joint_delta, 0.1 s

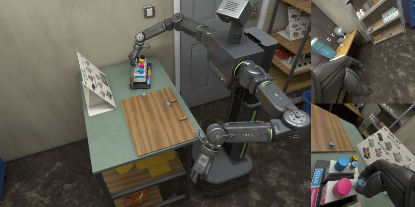R joints 93 81 -116 69 135 -46 -64, 483 -541 134, 0 0 -100, 87 50 0, 14, tips 13 24 104, 19 49 105, 4 50 106, -9 36 47, -18 35 43. L joints 98 90 -100 110 57 -68 62, 471 487 231, 0 0 -100, -82 -57 0, 39, tips 13 -13 105, 20 -65 106, 6 -65 105, -9 -34 56, -18 -33 50. Torso joints 760. Base. Camera 732 930 1127, -18 -70 -69, -95 31 -7

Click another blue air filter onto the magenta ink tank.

R492498499500507506494486t503523492i499489496m500488494r500500500l501499501 L500498500499500499501501t500500500i500500500m500499500r500500500l500500499 B500500500
